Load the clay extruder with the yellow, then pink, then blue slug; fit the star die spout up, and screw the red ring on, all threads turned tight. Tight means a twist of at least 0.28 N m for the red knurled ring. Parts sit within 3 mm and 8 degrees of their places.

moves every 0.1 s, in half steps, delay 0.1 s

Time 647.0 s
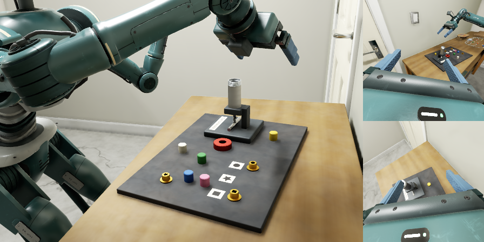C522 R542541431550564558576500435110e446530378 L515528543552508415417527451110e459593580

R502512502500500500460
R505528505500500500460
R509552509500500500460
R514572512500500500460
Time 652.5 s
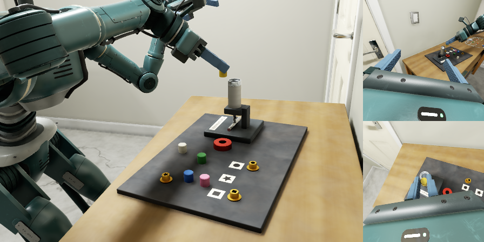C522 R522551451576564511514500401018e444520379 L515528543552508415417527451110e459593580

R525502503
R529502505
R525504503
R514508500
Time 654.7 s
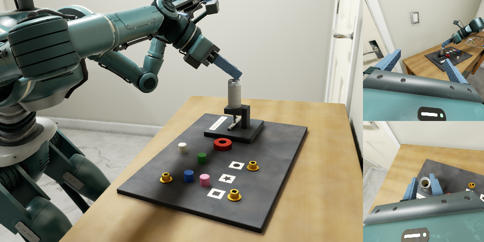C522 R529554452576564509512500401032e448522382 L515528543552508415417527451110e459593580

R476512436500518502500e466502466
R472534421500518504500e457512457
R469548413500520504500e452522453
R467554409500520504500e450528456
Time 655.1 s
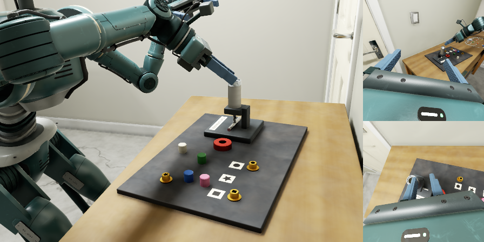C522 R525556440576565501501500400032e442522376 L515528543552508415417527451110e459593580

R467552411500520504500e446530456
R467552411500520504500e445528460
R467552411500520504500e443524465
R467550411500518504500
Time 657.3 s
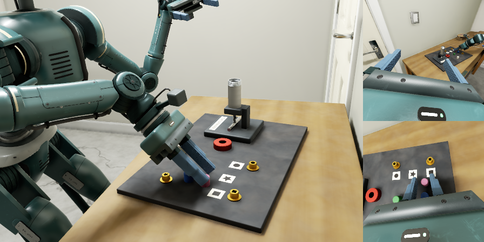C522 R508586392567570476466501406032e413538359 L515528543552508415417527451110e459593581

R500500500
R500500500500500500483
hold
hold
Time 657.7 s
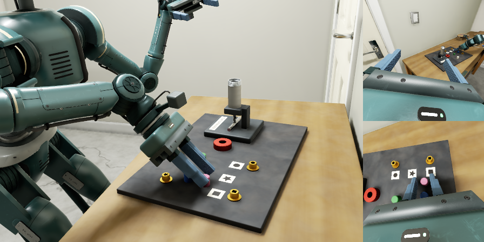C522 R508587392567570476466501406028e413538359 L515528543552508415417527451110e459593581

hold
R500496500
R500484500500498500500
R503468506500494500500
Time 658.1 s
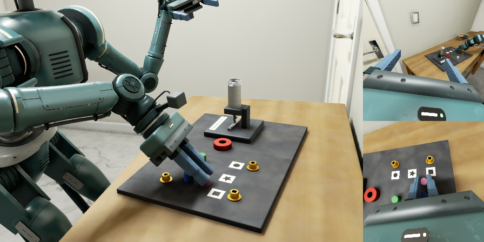C522 R508587392567570476466501406018e413538359 L515528543552508415417527451110e459593581

R507452527500488500500e506478503
R515442555500482500500
R522440580500478500500
R524446598500478500500
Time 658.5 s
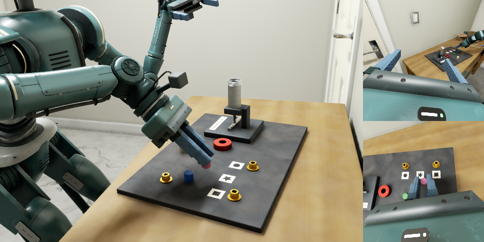C522 R509578398569570482474500404018e414534359 L515528543552508415417527451110e459593581

R527448604500478500500
R527450606500478500500e567464534
R527450604500478500500e565460540
R525450604500478500500e562464543
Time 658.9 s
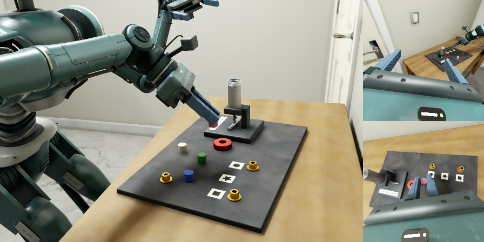C522 R515566419571570493490500401018e427528365 L515528543552508415417527451110e459593581

R526450602500478500500e560468547
R524452598500478500500e556470550
R520458584500482500500e545476543
R516468565502486500500e532480534
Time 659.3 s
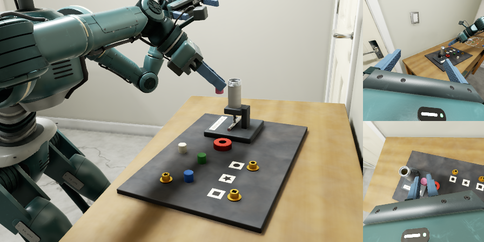C522 R520556441571571504506500400018e440521375 L515528543552508415417527451110e459593581

R511482539502492500500
R506490519500496498500
R503496508500498498500
hold
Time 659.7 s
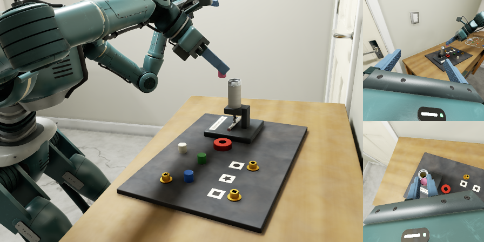C522 R522551450570570509513500401018e445518380 L515528543552508415417527451110e459593580

hold
hold
hold
R506500501
R516500502
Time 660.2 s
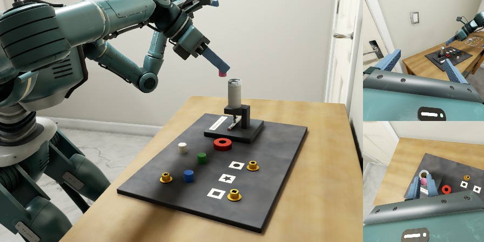C522 R522551451571570509513500401018e445518380 L515528543552508415417527451110e459593580

R527502503
R529504505
R525506503
R516506502
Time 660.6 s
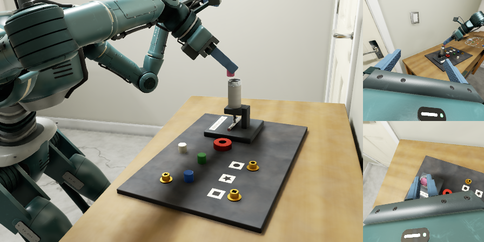C522 R528552451571570509513500401018e448518382 L515528543552508415417527451110e459593580

R506508501
R502510500
R500512500
R500512500
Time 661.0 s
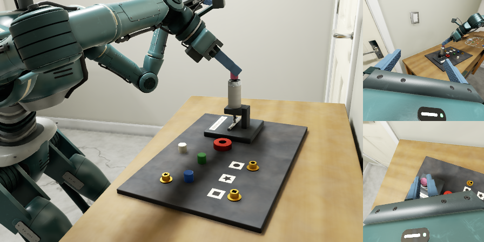C522 R529554452571570509513500401018e449519383 L515528543552508415417527451110e459593580

R500512500
R500510500
R500506500
hold
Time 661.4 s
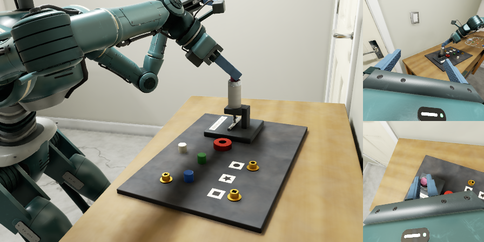C522 R529556452571570509513500401018e449521383 L515528543552508415417527451110e459593580

hold
R500500500500500500514
hold
hold
hold
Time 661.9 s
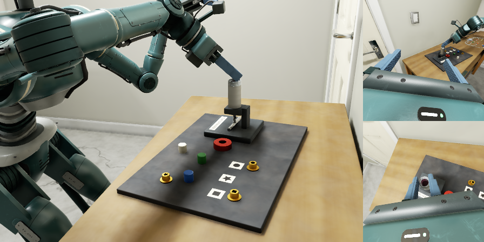C522 R529556452571570509513500401030e449521383 L515528543552508415417527451110e459593580

R500498500
R500486500500502500500
R497476494500506502500
R487484475500510502500
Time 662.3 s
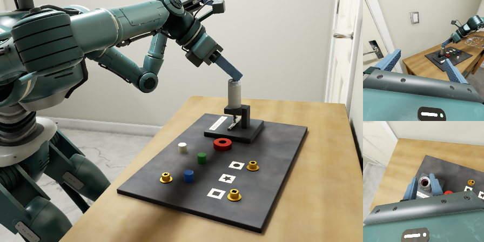C522 R529555451571570509512500401032e449520383 L515528543552508415417527451110e459593580

R474502453500516502500
R466526432500520504500e463506462
R460542422500520504500e454514453
R456550417500518504500e448524450
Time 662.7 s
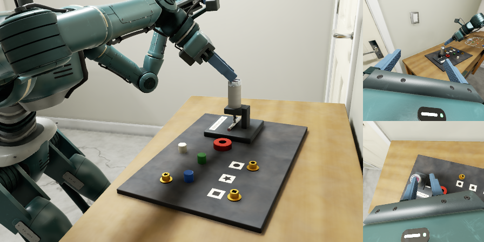C522 R524555443570571502502501400032e444520379 L515528543552508415417527451110e459593580

R456552417500518504500e446528452
R456554417500520504500e444528456
R456552419500520504500
R456552417498518504500
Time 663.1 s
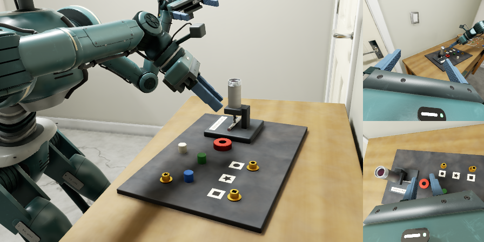C522 R515566425568573492488501401032e433525369 L515528543552508415417527451110e459593581

R458550416498518504500
R458550418500520504500
R461546424500518504500
R467538440500514504500
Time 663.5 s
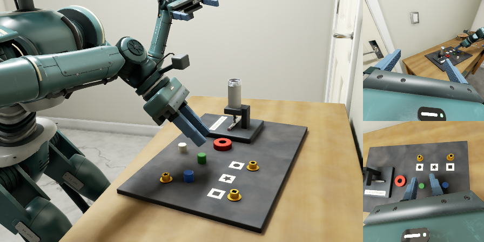C522 R506576407564575483474501403032e420532361 L515528543552508415417527451110e459593581

R476528454500510502500
R485518474500506502500
R492510487500504502500
R497504494
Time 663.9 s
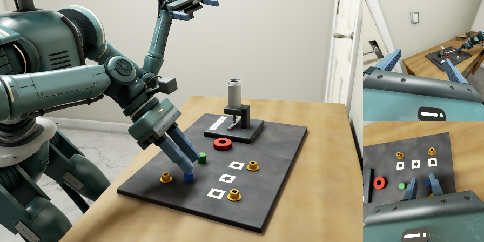C522 R501583397562576479467501406032e411536358 L515528543552508415417527451110e459593581

hold
hold
hold
hold
R500508500e500492500
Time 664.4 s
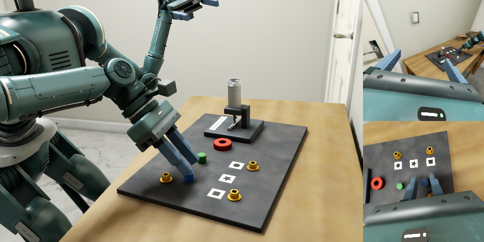C522 R500583397561576478466501406032e411536358 L515528543552508415417527451110e459593581

R500514500e500494500
R500518500e502506500
R500518500e502508500
R500512498
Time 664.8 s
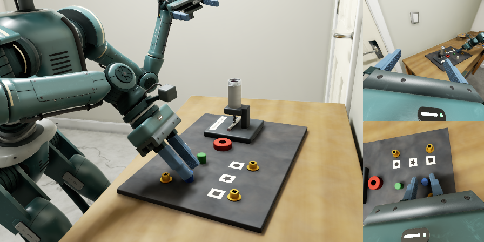C522 R501586397561576478466501406032e411536358 L515528543552508415417527451110e459593581

hold
hold
R498500500500500498483
hold
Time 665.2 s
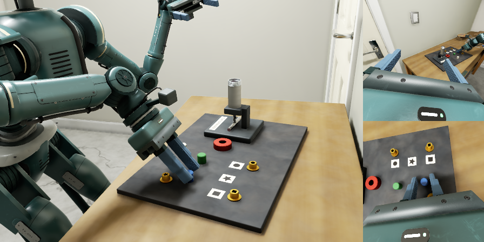C522 R501587396561576478466501406031e411536358 L515528543552508415417527451110e459593580

R500500500
hold
R500496500
R500484500500498500500
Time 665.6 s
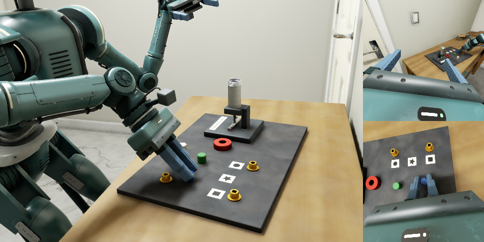C522 R500587396562576478466501406018e411536358 L515528543552508415417527451110e459593580

R503468506500494500500
R511452527500488500500
R520442550498482500500
R531440573498478500500
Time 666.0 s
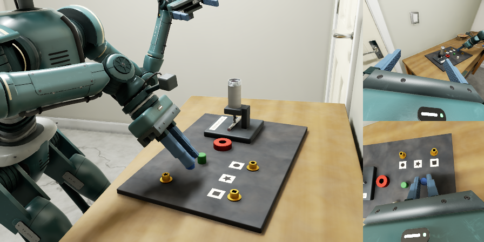C522 R502580400563576482472501404018e411535358 L515528543552508415417527451110e459593580

R537446588500478502500e568466526
R540448596500478500500e573460534
R540448598500478500500e571458540
R540450598502478500500
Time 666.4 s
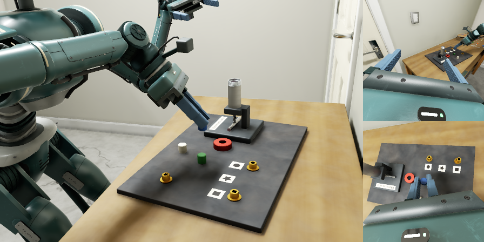C522 R509568419564576492488499401018e424528364 L515528543552508415417527451110e459593580

R540450598502478500500
R538450594500478498500
R537450590500478498500
R531460577500482500500
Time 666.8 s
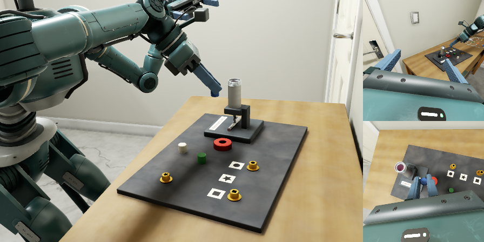C522 R517557439565576502504500400018e439521374 L515528543552508415417527451110e459593581

R523470560500486500500e533478538
R514480537
R508488517500496498500
R503496506
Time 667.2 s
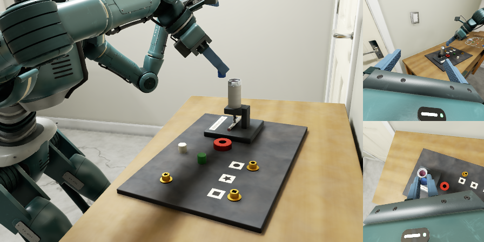C522 R522552450565576507512499401018e446517382 L515528543552508415417527451110e459593580

hold
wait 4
R508500501
R518500502
R527502505
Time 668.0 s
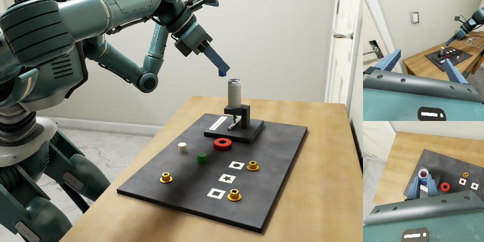C522 R522551450565576508513499401018e447516382 L515528543552508415417527451110e459593580

R531504504
R525506503
R514506502
R506508501
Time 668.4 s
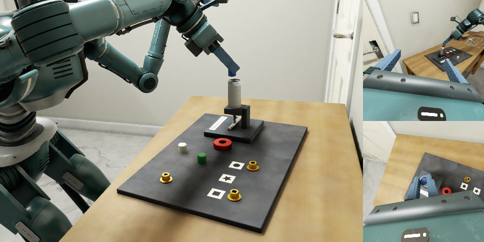C522 R528552451565576508513499401018e450517385 L515528543552508415417527451110e459593580

R502510500
R502514500
R500514500
R500512500
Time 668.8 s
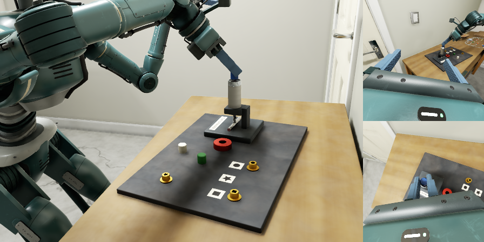C522 R529554451565576508513499401018e450518385 L515528543552508415417527451110e459593580

R500508500
R500506500
hold
hold
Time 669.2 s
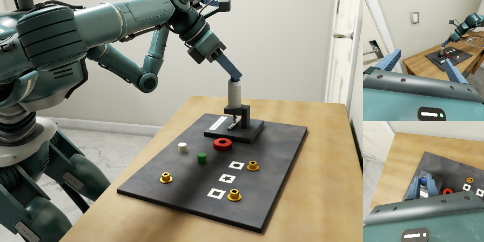C522 R529556452565576508513499401018e450519385 L515528543552508415417527451110e459593580

hold
R500500500500500500511
hold
hold
hold
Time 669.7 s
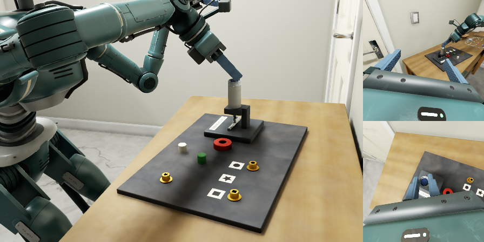C522 R529556452565576508513499401027e450519385 L515528543552508415417527451110e459593580

R500492500
R500478498500502500500
R490478485500506500500
R471494463500508500500
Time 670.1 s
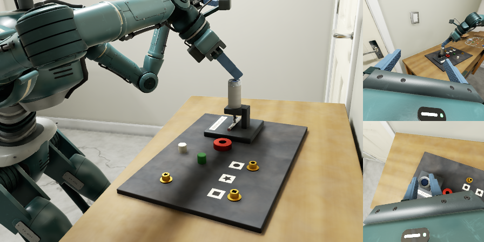C522 R529554451565576507512499401029e450519385 L515528543552508415417527451110e459593580

R455518441500510500500e456504453
R447538426500512500500
R442550422500512502500
R440554421500512502500
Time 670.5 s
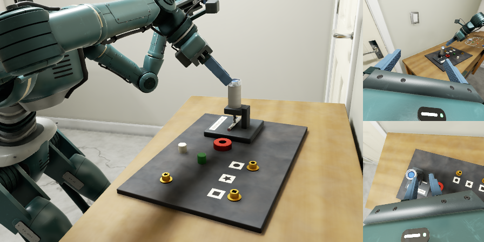C522 R521557440566575503505499400029e442520377 L515528543552508415417527451110e459593580

R440552421500512500500
R442552420500512500500
R442554422500512502500
R442552422500512502500e415530462
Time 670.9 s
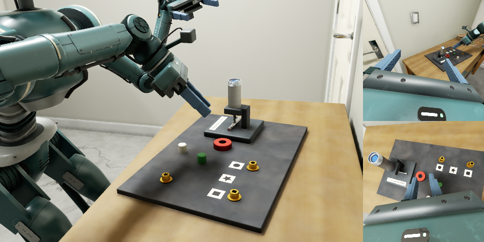C522 R508568423566576497496500400029e427528365 L515528543552508415417527451110e459593580

R442552422500512500500e410528469
R443550424500512500500
R447546432500510502500
R459536444500508502500
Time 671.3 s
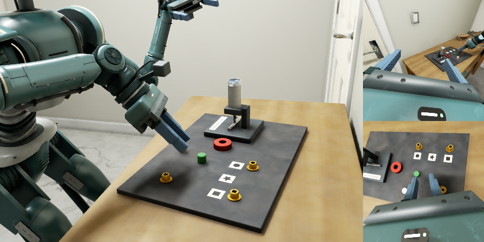C522 R496579407565576492487500401029e408535358 L515528543552508415417527451110e459593581

R471526461500506500500
R483514478
R493506491
hold
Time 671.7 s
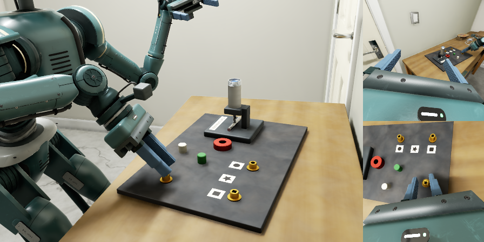C522 R490585398564576489483500401029e396539356 L515528543552508415417527451110e459593581

hold
hold
R500500500500502500500
hold
hold
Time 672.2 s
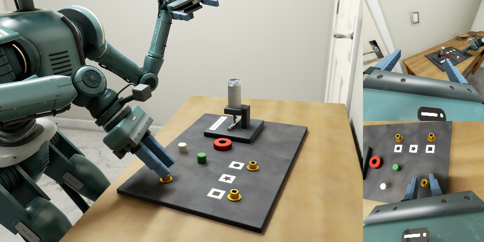C522 R489585398564576489483500402029e396539356 L515528543552508415417527451110e459593581

R500506500
R500514500
R500516502
R500514502
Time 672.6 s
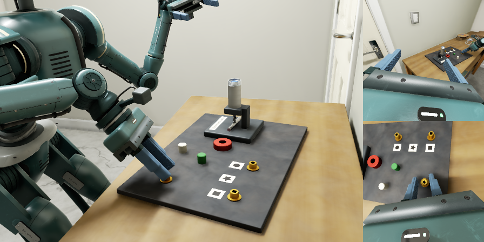C522 R489587398564576489482500402029e396539356 L515528543552508415417527451110e459593581

hold
R498504498
hold
R500500500500500500483
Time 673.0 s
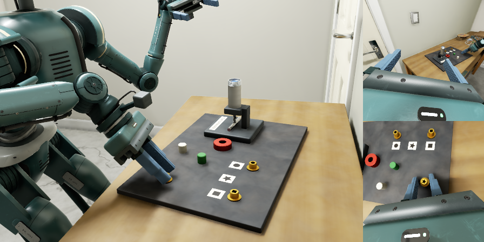C522 R489588398564576489482500402029e396539356 L515528543552508415417527451110e459593581

hold
hold
hold
R500492500
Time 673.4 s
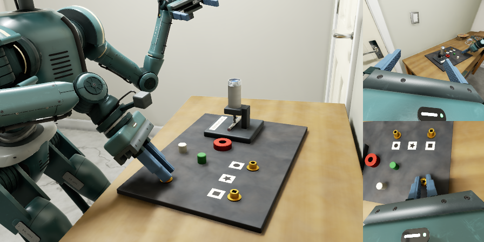C522 R489588398564576489482500402015e396539356 L515528543552508415417527451110e459593581

R500480500500498500500
R505462509500494500500
R515446524500492500500
R530438545500490500500
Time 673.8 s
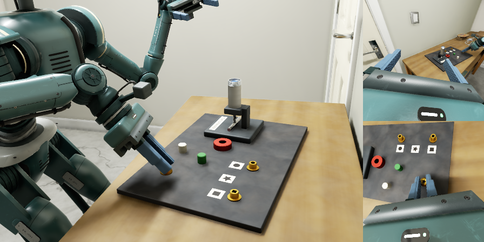C522 R490583399565576491485500401015e396539356 L515528543552508415417527451110e459593581

R540440564500488500500
R547442575500488500500e589458519
R550442579500488500500e590454525
R550442579500488500500e587452534
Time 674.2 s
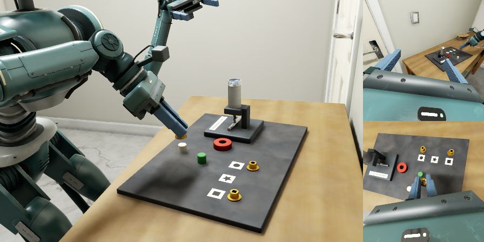C522 R499570413565576496493500400015e410532358 L515528543552508415417527451110e459593581

R548444579500488500500
R550446579500488498500
R550450581500488498500
R552460580500488500500
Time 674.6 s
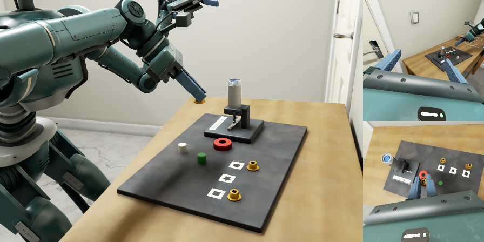C522 R509558430565576501502500400015e428523366 L515528543552508415417527451110e459593580

R552470582500486500500e567470556
R547480575500488500500
R537488560500492498500
R525496541500494498500
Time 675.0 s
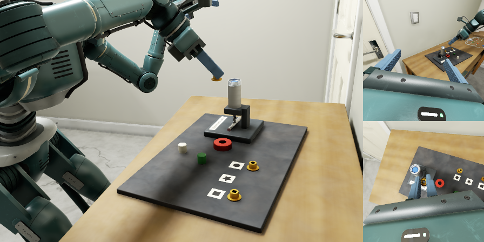C522 R519552446564576506511499401015e442517378 L515528543552508415417527451110e459593580

R515500522
R507500509
hold
hold
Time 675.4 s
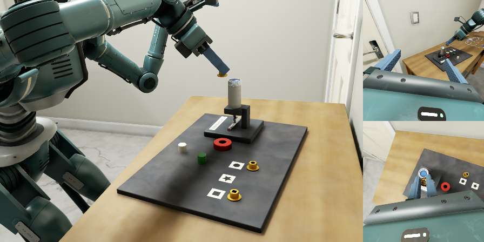C522 R522552451565576508513499401015e447517382 L515528543552508415417527451110e459593580

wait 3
R508500501
R518500502
R527500503
R529502505
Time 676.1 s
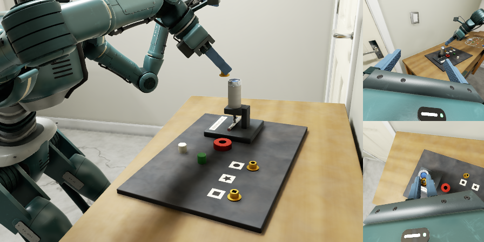C522 R524552451565576508513499401015e448517383 L515528543552508415417527451110e459593580

R523504503
R514508502
R508510501
R504510502
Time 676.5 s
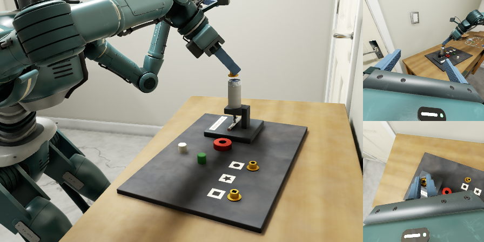C522 R529553451565576508513499401015e450518385 L515528543552508415417527451110e459593580

R500508500
R498508500
R500508498
R500506500
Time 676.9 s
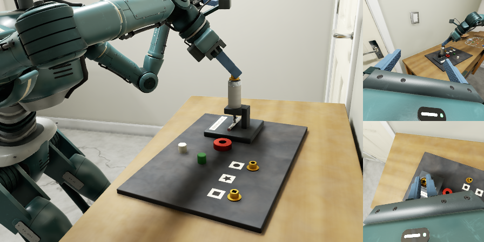C522 R529555452565576508513499401015e450519385 L515528543552508415417527451110e459593580

R500504500
hold
hold
hold
